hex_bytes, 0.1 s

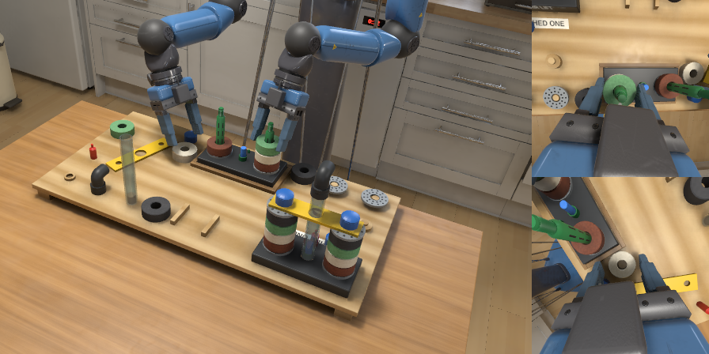R -132 647 995, 31 91 -29, -69 1 -72, 65. L 58 612 943, -24 90 -35, -83 0 56, 57. Base. Camera 741, 5 60 80, 100 -8 0

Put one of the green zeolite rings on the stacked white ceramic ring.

7CC8028708008008004FA8008008008008008007B2800800800
